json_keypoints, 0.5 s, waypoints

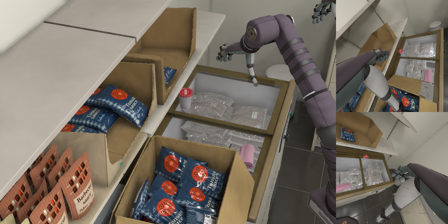R 406 82 315, 0 0 -100, 100 0 0, 114, tips 15 -24 137, 21 109 141, 4 109 141, -13 110 136, -28 111 118. L 382 451 233, 0 0 -100, -100 0 0, 114, tips 15 48 120, 21 -133 123, 4 -134 123, -13 -134 119, -30 -127 106. Camera -785 1245 1133, 73 -32 -61, -41 -91 -1
{"right": {"points": [405.8, 82.1, 435.4, 338.7, 81.9, 315.4, 472.9, 81.9, 315.4], "thumb": [15.1, -24.4, 137.4], "index": [21.1, 109.2, 140.6], "middle": [3.9, 109.5, 140.5], "ring": [-12.6, 110.0, 135.9], "little": [-28.1, 111.1, 118.2]}, "left": {"points": [381.8, 451.4, 353.3, 314.5, 451.1, 233.4, 448.7, 451.2, 233.3], "thumb": [15.0, 48.3, 119.9], "index": [21.2, -133.1, 123.3], "middle": [3.9, -133.6, 123.0], "ring": [-12.7, -134.3, 118.8], "little": [-30.3, -127.5, 106.2]}}

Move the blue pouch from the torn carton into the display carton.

{"right": {"points": [406.7, 81.9, 493.8, 339.4, 81.8, 373.8, 473.6, 81.8, 373.7]}, "left": {"points": [381.8, 451.1, 412.1, 314.7, 450.9, 292.2, 448.9, 450.9, 292.1], "thumb": [14.9, 48.5, 119.7], "index": [21.1, -133.1, 123.2], "middle": [3.9, -133.8, 122.8], "ring": [-12.6, -134.0, 119.2], "little": [-31.2, -132.6, 101.2]}}
